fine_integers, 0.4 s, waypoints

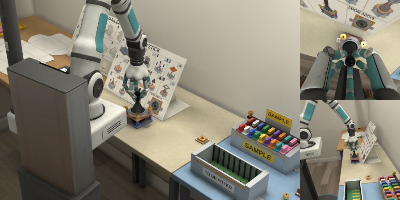R 481 91 948, 0 0 -100, -70 -72 0, 35, tips 0 -26 146, 24 -7 146, 15 20 145, -15 20 146, -24 -8 146. Base. Camera -980 -1042 2034, 69 50 -52, 59 -81 0
48129,9054,94758,29081,-11841,47,3467,0,-2570,14552,2401,-734,14575,1466,2026,14548,-1485,2048,14575,-2441,-780,14582,0,0,0

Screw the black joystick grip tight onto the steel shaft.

48119,8984,94767,31366,1052,33,3822,0,-2629,14584,2604,-804,14630,1597,2233,14603,-1546,2131,14616,-2528,-804,14622,-14,-2,-1
